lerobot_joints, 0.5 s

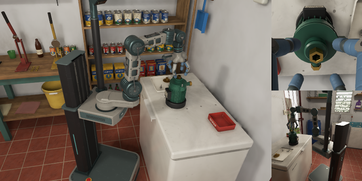R joints -11 -30 -3 96 -3 77 -30, 485 267 268, 11 11 -99, 27 95 14, 79, tips 0 -49 158, 50 0 158, 0 49 158, -49 0 158. Torso joints 581. Base. Camera 589 -1018 927, -25 80 -54, 95 31 1
{"j1.pos": -11.1, "j2.pos": -29.7, "j3.pos": -3.1, "j4.pos": 96.4, "j5.pos": -2.9, "j6.pos": 77.5, "j7.pos": -30.0, "grip.pos": 49, "thumb_x.pos": 0.0, "thumb_y.pos": -49.1, "thumb_z.pos": 157.7, "index_x.pos": 49.6, "index_y.pos": 0.0, "index_z.pos": 157.6, "middle_x.pos": 0.0, "middle_y.pos": 49.2, "middle_z.pos": 157.8, "ring_x.pos": -49.2, "ring_y.pos": 0.0, "ring_z.pos": 157.7, "t1.pos": 580.8, "forward.pos": 0.0, "left.pos": 0.0, "turn_left.pos": 0.0}

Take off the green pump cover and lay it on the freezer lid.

{"j1.pos": -12.3, "j2.pos": -28.1, "j3.pos": 5.0, "j4.pos": 94.2, "j5.pos": -2.6, "j6.pos": 78.7, "j7.pos": -30.6, "grip.pos": 36, "thumb_x.pos": 0.0, "thumb_y.pos": -38.4, "thumb_z.pos": 157.7, "index_x.pos": 40.4, "index_y.pos": 0.0, "index_z.pos": 157.7, "middle_x.pos": 0.0, "middle_y.pos": 38.0, "middle_z.pos": 157.9, "ring_x.pos": -39.0, "ring_y.pos": 0.0, "ring_z.pos": 157.8, "t1.pos": 580.8, "forward.pos": 0.0, "left.pos": 0.0, "turn_left.pos": 0.0}
